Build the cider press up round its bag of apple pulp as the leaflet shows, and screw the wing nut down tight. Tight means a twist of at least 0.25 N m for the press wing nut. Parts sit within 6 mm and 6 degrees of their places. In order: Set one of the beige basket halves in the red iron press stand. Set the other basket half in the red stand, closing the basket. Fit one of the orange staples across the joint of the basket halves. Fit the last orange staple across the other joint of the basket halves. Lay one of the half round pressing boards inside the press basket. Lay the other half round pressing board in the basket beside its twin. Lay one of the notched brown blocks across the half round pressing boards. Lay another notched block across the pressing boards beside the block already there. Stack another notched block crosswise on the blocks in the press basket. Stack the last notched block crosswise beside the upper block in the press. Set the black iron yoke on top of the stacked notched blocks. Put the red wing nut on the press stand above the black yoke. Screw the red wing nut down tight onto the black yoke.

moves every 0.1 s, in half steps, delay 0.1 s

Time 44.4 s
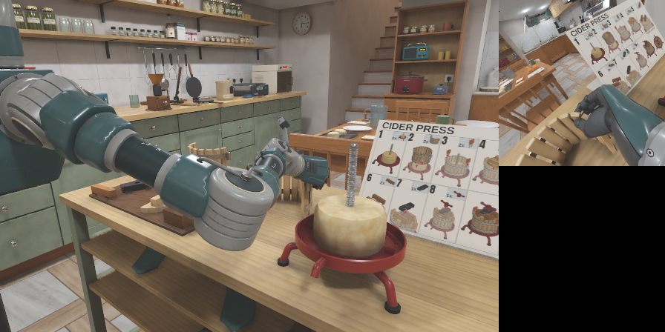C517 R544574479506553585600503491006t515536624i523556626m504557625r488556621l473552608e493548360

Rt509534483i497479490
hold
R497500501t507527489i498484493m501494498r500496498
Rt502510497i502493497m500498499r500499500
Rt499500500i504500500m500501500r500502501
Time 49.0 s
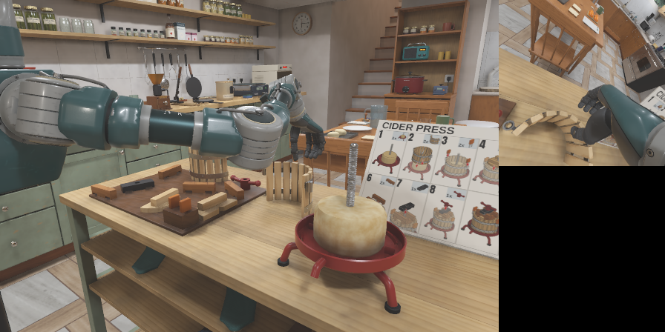C517 R540565495495600496577506564040t515519625i521574626m504574625r488575622l473577609e501531401

R497506501
R498516499500498500500t500501500i500499500r500499500l500499500
R500530500e498508499
R500538500501498498500e499510495
R497542501
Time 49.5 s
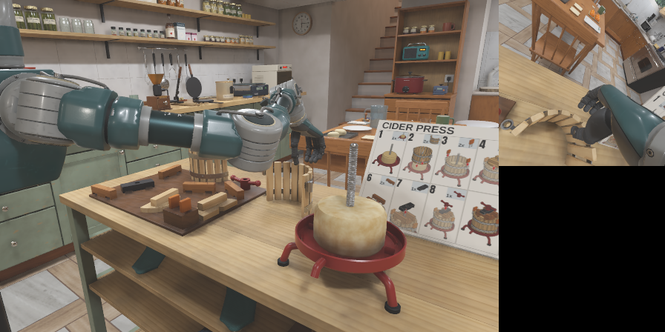C517 R540569495495600496576506565039t515520625i521573626m504574625r488574622l473576609e501532400

R496538500
R497528501
R498516499
R497508498
hold
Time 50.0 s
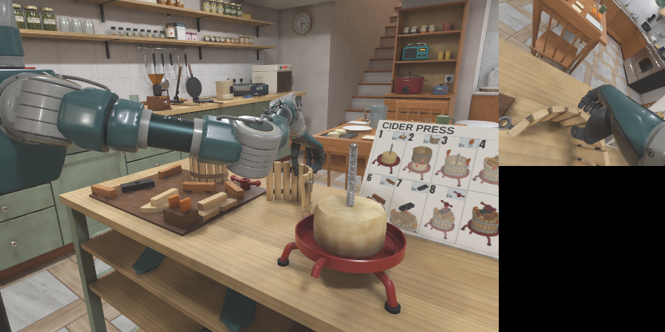C517 R540577495496600497576505565039t515520625i521573626m504574625r488574622l473576609e501535400

hold
Rt500504500i500497500m500497500r500497500l500498500
Rt500506500i500494500m500495500r500495500l500496500
Rt500506500m500495500r500495500l500496500
Rt500506500i500494500m500495500r500495500l500495500
Rt500505500i500494500m500495500r500495500l500495500
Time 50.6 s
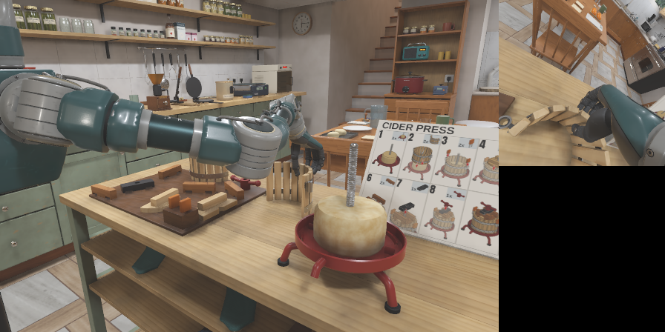C517 R540577495496600497576505565029t515525625i521568626m504569625r488569622l473572609e501535399

Rt500505500i500494500m500495500r500495500l500495500
Rt500505500i500494500m500495500r500495500l500495500
R497498501t500505500i500494500m500495500r500494500l500495500
Rt500506500i500494500m500495500r500494500l500495500
Rt500506500i500493500m500495500r500494500l500495500
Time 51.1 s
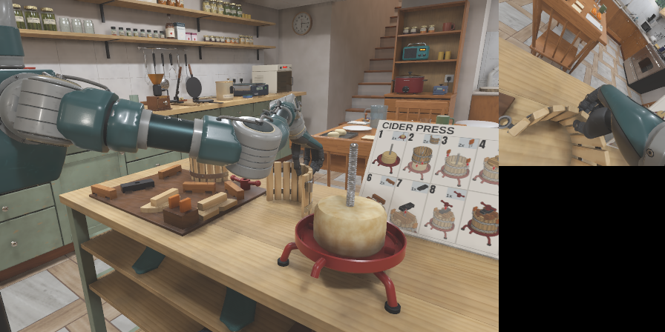C517 R540577495496600497576505565013t515533625i521559626m504562625r488561622l473564609e501535400

Rt500501499i500499499m500495500r500494500l500495500
Rm500495500r500494500l500494500
Rt500506498i500494498m500500499r500494500l500493500
Rt501517495i500488497m501498498l500494500
Rt502527491i499484495m501495497r500496498
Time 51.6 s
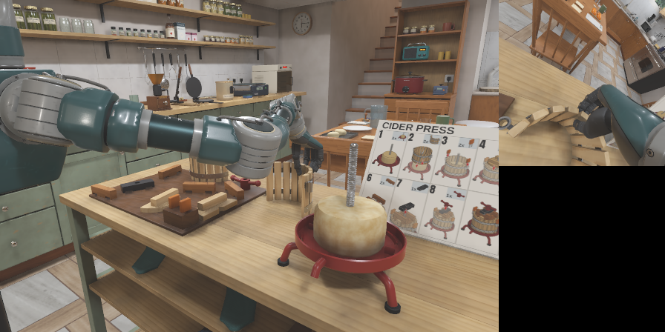C517 R540577495496600497576505565009t515533625i521558626m504557626r488552622l472555610e501535400

Rt503532487i498481493m501492497r501494497
R496494500i498480492m500493497
R497476501
R498452499
R499420497r501496498
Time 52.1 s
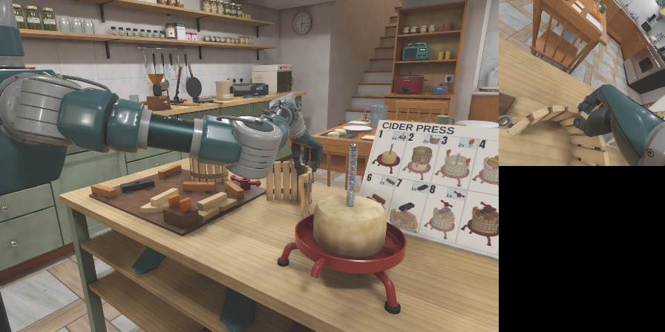C517 R540576495496600497576505565006t516535625i522556627m504556625r487550622l473552609e501535400

R498398492
R503392483499498502500
R506404471
R512418456499496502500e508466479
R518430443499494502500e509466466
